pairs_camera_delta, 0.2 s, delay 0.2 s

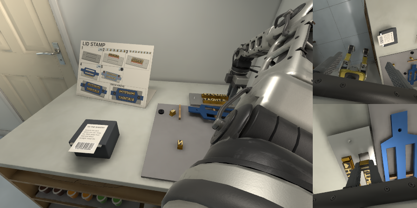R 358 -35 677, 0 82 58, -12 57 -81, 21. L -271 -87 129, 0 82 58, 58 -47 67, 110. Base. Head -55 35. Camera 1279, 0 -82 -58

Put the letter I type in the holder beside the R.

R: position x=+0 y=+11 z=+8 rotation rx=+0.0 ry=+0.0 rz=-0.1 grip=-9 | L: position x=+0 y=+0 z=+0 | base forward=+0 left=+0 turn_left=+0.0
